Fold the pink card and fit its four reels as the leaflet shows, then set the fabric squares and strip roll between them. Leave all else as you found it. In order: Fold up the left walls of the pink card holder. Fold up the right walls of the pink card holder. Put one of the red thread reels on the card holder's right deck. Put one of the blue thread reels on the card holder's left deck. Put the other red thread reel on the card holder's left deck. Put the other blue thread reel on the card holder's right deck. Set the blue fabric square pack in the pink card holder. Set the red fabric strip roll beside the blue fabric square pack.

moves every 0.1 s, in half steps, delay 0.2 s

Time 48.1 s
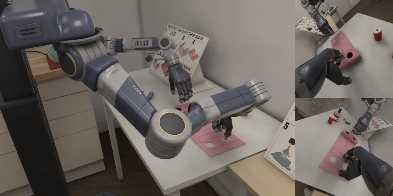C528 R550641443498600504462496593031t515524624i521570625m504570625r488571622l472572609e501589375 L519640517500600500462500593069t515495624i521411625m504411625r487411622l473409609e441592572

Rt500499500i500502500m500499500
Rt500492502i499510502m500492496r500495498l500499500
Rt500479502i497523502m501481479r501478485l503486495
Rt500470499i495526499m502476461r502472467l506471481
Rt500473497i495523496m501484459r502477454l506471463
Rm501496476r501493464l504484459
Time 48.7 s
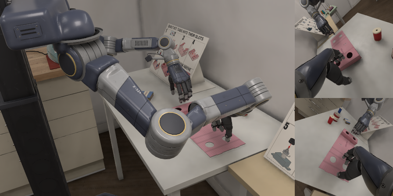C528 R550641443498600504462496593052t515504626i518592627m505549602r489548605l475555603e501589375 L519640517500600500462500593069t515495624i521411625m504411625r487411622l473409609e441592572

Rm501498491r501499480l501495474
Rm500500495l500500491
Rr500500498l500500498
R499506498503500500500t500513501i500492501r500500498l500501497 L498504501
R502522496503498500500t500516501i500489502 L498514504500498500500
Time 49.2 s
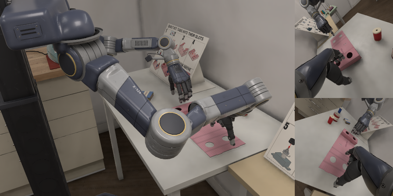C528 R550641443498600504462495592071t515488623i515605624m506544574r490540567l479539563e501589375 L519640517500600500462500593069t515495624i521411625m504411625r487411622l473409609e441592572

R503532493t500514498i500487500 L497520502
R504534495t500510492i500488492 L497520502
R504534495t501512485i500489488 L497514502
R504534495t501510485i501489484 L498510501
R503534493503498500500t500504491i500496492e505506511 L498510501
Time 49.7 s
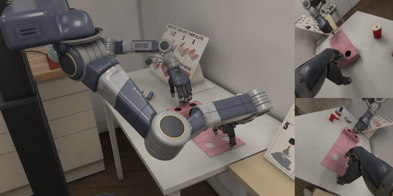C528 R551649442498600505462494592039t516510616i515584618m506544574r490540566l479539560e501593377 L519644517500600500461500592069t515495624i521411625m504411625r487411622l473409609e440595571

R501532494t500502496i501497494 L497510500
R502528499 L497512500500498500500
R500522503 L498516501m500499501
R497514507 L497518502
R495506511 Li500499501
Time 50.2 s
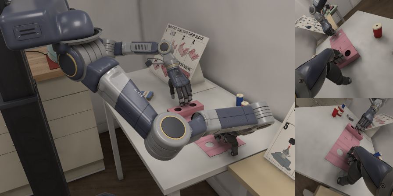C528 R552657441497600507461493592030t516516607i516577607m506544574r490540566l479539560e501595380 L519645517501600498460502592068t515495624i521412625m504412624r487411622l473409609e439596570

R492504516 Lm500498502
R492504516
R492504513
hold
Li500498500m500497501
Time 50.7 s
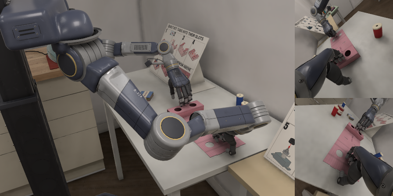C528 R551657443498600506461494592030t516516607i516577607m506544574r490540566l479539560e501596381 L519645517501600497460503592068t515495624i521412626m504412625r487411622l473409609e439596570

hold
Rt500502500
R496500508t499502500 Lm500496502
R494492509 Li500497500
R492482513500500500500t499502499
R492474516497500500500t499503498
R490470520490500497500t499504498e510480493 Lm499495501
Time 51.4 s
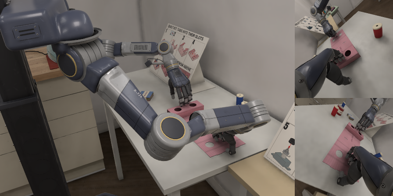C528 R551656444498600506461494592031t516514608i516577607m506544574r490540566l479539560e501595380 L519645517501600497460503592068t515495624i521412626m504413625r487411622l473409609e439596570

R488468524486498495500t499505497 Li499496499
R485468528484498494500t499506497 Lm499494501
R485468531483498493500
R485472531483500493500t499506497 Lm499492502
R487478527485500493500 Li500501500m499489503
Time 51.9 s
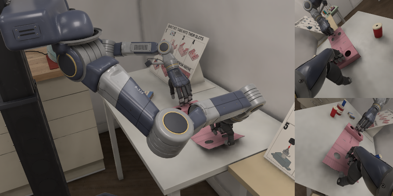C528 R550648447504600492461509592030t516515608i516577607m506544574r490540566l479539560e504589379 L519645517501600498460503592067t515495624i521410625m504416624r487411622l473409609e439596570

R491482514 Lm499488503
R501484494501500502500t499503498 Li500501501m499487503
R508490477509500506500t500499500i500496501 Lm499486503
R514496468517500507500t500498501 Li501502501m499485503
R514506465524500510500t500497501i500495500e482514488 Lm499484503
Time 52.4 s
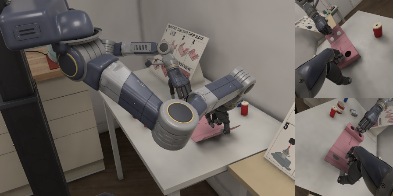C528 R549643448506599487461514591025t516520605i516577607m506544574r490540566l479539560e505587378 L519645518502600498460503592068t515495624i521409625m504416624r487411622l473409609e439596570

R514514465525500511500t500500501i500499500 L498516497i501504500
R513516471524500510500t501507499i501494498m500500499r500500499l500500498 Lm498483503
R508514477519500509500t501503500i501498500m500499500r500500501l500500499 Lm498482502
R504508485512500506500t501503500i500498500r500500501 Li500504500m498480502
R503504493t500501500i500497500r500501500 Li500504500m498480502
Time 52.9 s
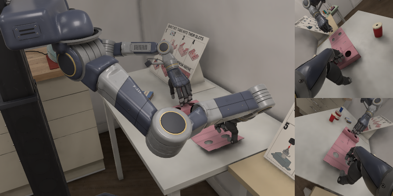C528 R552646440497600509461490592021t516522606i517570607m506544574r490540565l479539559e501591377 L519645517502600498460503592067t515495624i521410626m505416625r487411622l473409609e439596570

Rt501510497i502489496m500500497r500500498l500500498 Lm498479502
R500500500500500500500t500501500i500499500m500501500r499500500l501500500 Lm498481501
R500500500i499504502r500500501l500500501 Li500499500
Rm500500502 Li500498500m499491501
Rl500500501 Li500497500m500496501
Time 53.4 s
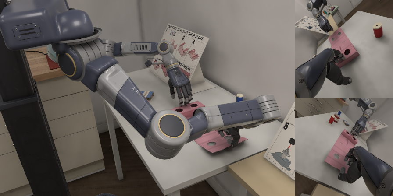C528 R553646439495599513461486591013t517527605i518565606m506544573r490540565l479539558e501592377 L519645517502600497460503592072t515495624i521414625m503402626r487411622l473409609e439596570

Ri500501500 Lm500499501
Lm500501501
R502500499 Li499497500m500503501
Lm500505501
Lm501507501
Lm501509501
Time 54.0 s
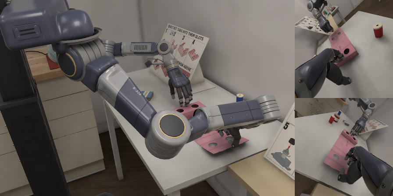C528 R553646439495599513461486591018t517524606i517570608m506543574r490540566l479539560e502592378 L519645517502600497460504592073t515495624i521414626m503401626r487411622l473409609e439596570

Li500495500m501511501
L496516501m501512501
L498510497i500494499m501513500
L500504493m501514500
L501496492i500501500m501514500
L503494490i500503500m501510500
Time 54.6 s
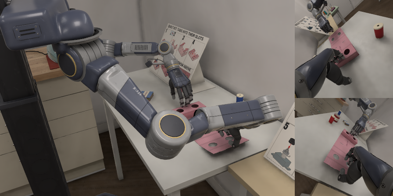C528 R553647439495599513461486591018t517524606i517570608m506543574r490540566l479539560e501592377 L520645516501600497460503592072t515495624i521409625m503408625r487411622l473409609e440596570

L503498493m501505500
L499506496m500496500
L499510498m500493500
L497512500m499491500
L497512500i500500501m499490501
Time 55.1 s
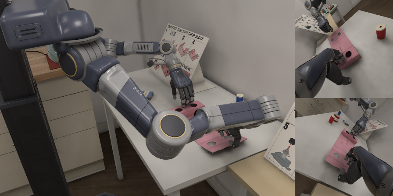C528 R553646439495599513461486591018t517524606i517570608m506543574r490540566l479539560e501592377 L521645514500600499460501592065t515495624i521411625m505420624r487411622l473409609e442595569

Li500501501m499488501
L497512500m499490501
Lm500492501
R500502500
R503518498507498503500
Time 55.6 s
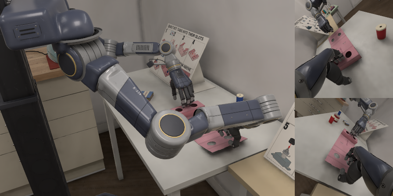C528 R553646439495599513461486591018t517524606i517570608m506543574r490540566l479539560e502592378 L521645514501600498460502592069t515495624i521412625m504410625r487411622l473409609e442596569

R508534497514498505500 Lm500496501
R507538503511498505500
R501534509507498503500
R494522519500500500500
R489510525493500497500e500500500 Lm500497501
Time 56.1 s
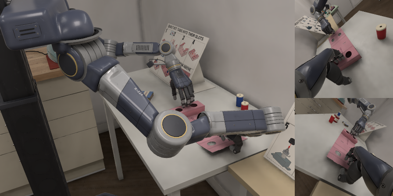C528 R554653439491598520460478589018t517524606i517570608m506543574r490540566l479539560e503595383 L521645514501600498460502592069t515495624i521412625m504410625r487411622l473409609e442596569

R488502518484500492500 Lm500497502
R494498509473500487500
R496496505468500486500
R498498504467500485500 Li500499500
R496498505467500485500
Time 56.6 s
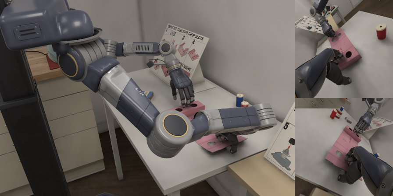C528 R553655443498600505459494591018t517523607i517569607m506543574r490540566l479539560e503593381 L521645514501600498460502592069t515495624i521412626m504411625r487411622l473409609e442596569

R496498508465500486500i499501501e522468504 Lm500497502
R494500509464500484500i499502502
R494498512466500483500t500502499
R492498516467500485500t500502498i499504503 Lm500497501
R491498519465500486500
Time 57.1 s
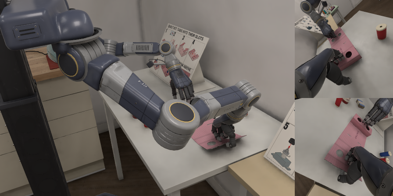C528 R553654443512596474461529588018t517522607i517568606m506543574r490540566l479539560e508585382 L521645514501600498460502592069t515495624i521411626m504411625r487411622l473409609e442596569

R490498520464500484500t500503498i499506504
R489496523467500485500t499500499i498509504
R486492525477500489500t499500498i498510503
R487488527488500497500t499498498i498511502e519482530
R485484531t499498499i498510501
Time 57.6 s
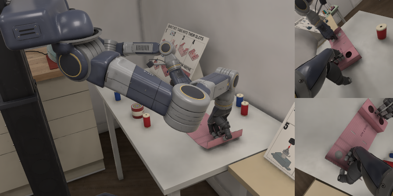C528 R552652446524581447468558575019t517522607i517569608m506543574r490540566l479539560e516579390 L521645514501600498460502592070t515495624i521411626m504411625r487411622l473409609e442596569

R485484533500500500500t499498499i500501499 Li500501500
R482486537t500499499i501496498
R485488533 Lm500498502
R492500516504498502500t500500499
R501510494508498504500i500499500
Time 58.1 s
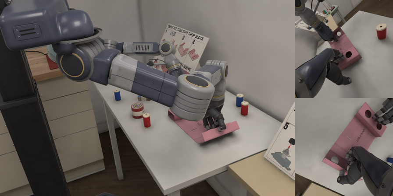C528 R548648454525580445468560573026t517519606i516576608m506543574r490540566l479539560e519577396 L521645514501600498460502592070t515495624i521411626m504411625r487411622l473409609e442596569

R504516485508500504500t500501500
R503516488505500504500 L497514500505500504500
R503516490504500505500
R501510492505500504500t499500500i500502500
R503488490515500507500t498500499
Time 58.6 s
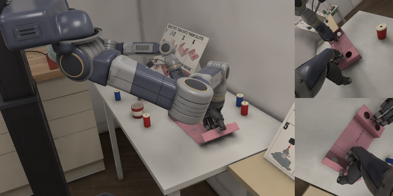C528 R549650453523583449467556576026t518518607i516574608m506543574r490540566l479539560e517580392 L521645514501600498460502592069t515495624i521412626m504412625r487411622l473409609e442596569

R503464488523500511500t497497501i499504501
R505458486525500511500t496492507i499507507e483496463
R505462486525500511500t497491508e484498467
R505468489527500513500t500495505e480510472
R503474490529500513500t502499501e481514477
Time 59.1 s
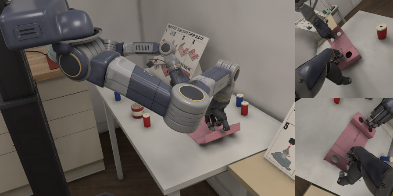C528 R550644450517592464463540584035t514513611i515581612m506543574r490540566l479539560e512580383 L521645514502600498460502592069t515495624i521412626m504411625r487411622l473409609e442596569

R503476490529500513500
R505476489528500512500t501501500
R505476489527500513500t500501500
R504478492527500513500
R502488496516500508500
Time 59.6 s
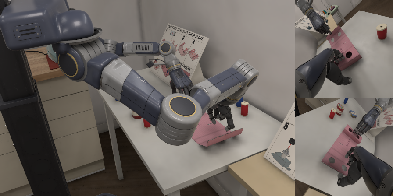C528 R551637448505599490460511591038t515510614i515583615m506543574r490540566l479539560e507584378 L521645514502600498460502592069t515495624i521412626m504411625r487411622l473409609e442596569

hold
R498500501500500500500
hold
Lm499497501
hold
Rt500499500i500501501m500500501
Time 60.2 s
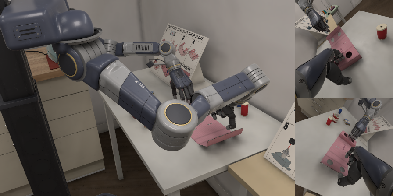C528 R551635448500600500459500591037t515511614i515583615m506543574r490540566l479539560e506586378 L521645514501600498460502592069t515495624i521412626m504411625r487411622l473409609e442596569

Rt501495505i500506506m500501512r500499505l500499501 Lm499497502
Rt503488509i503514510m499512533r499501525l501497513
Rt500482509i504519508m498542546r496527550l499509537
Rt497484504i505514502m499554536r496561547l494542546
Rt500491500m499543515r498559526l492562528 Li500499500
Rt500495499m500526502r501534505l495550505
Rr501514498l499526493
